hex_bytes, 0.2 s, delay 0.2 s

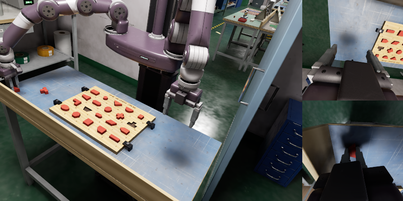R -621 660 950, 1 100 1, 34 -1 94, 21. L 165 447 587, 0 100 -1, -84 0 55, 94. Base. Camera 682, 8 55 83, 99 -15 0

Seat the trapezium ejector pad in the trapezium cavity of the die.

7A880B717800800800FF1800800800800800800000800800800
